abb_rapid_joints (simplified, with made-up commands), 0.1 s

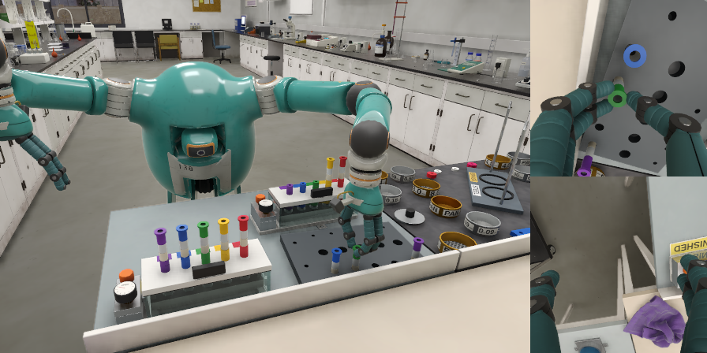R joints 117 76 -66 82 101 -107 -55, 553 -316 237, 1 0 -100, 0 100 0, 126, tips 0 -75 146, 12 74 147, -12 74 147. L joints 107 69 -78 72 -83 85 -132, 622 335 79, 4 0 -100, -93 -37 -4, 12, tips 0 17 146, 12 -13 147, -12 -13 147. Torso joints 389. Camera 1217 45 527, -90 14 -41, 15 99 1
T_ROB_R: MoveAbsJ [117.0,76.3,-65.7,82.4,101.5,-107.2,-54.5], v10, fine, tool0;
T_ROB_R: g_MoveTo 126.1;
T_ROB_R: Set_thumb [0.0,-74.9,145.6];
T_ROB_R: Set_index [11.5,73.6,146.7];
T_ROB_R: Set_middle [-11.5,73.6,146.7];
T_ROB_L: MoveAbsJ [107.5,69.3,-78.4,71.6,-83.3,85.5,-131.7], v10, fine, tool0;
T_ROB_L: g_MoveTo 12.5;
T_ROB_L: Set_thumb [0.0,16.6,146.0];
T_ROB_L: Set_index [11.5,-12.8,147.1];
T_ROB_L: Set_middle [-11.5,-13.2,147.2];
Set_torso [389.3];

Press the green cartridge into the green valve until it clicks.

T_ROB_L: MoveAbsJ [107.9,69.4,-78.3,71.6,-83.2,85.9,-131.2], v20, fine, tool0;
T_ROB_L: g_MoveTo 0.0;
T_ROB_L: Set_thumb [0.0,6.6,142.0];
T_ROB_L: Set_index [11.5,-7.8,144.1];
T_ROB_L: Set_middle [-11.5,-8.2,144.2];
